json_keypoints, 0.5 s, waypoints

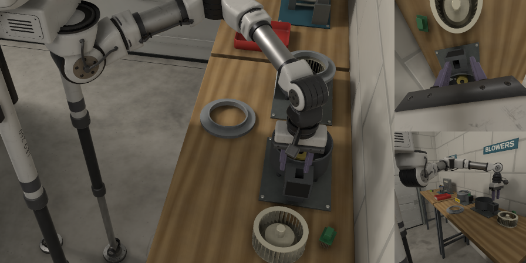R 770 -55 150, 0 1 -100, -100 -5 0, 44. Base. Camera 717 -874 1035, -16 70 -70, 98 21 -1
{"arm": {"points": [769.6, -55.9, 269.8, 802.2, -53.6, 149.9, 738.1, -56.8, 149.6]}, "base": [0.0, 0.0, 0.000]}

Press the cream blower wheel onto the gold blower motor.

{"arm": {"points": [756.0, -180.4, 224.3, 788.7, -178.5, 104.5, 724.6, -181.8, 104.2]}}
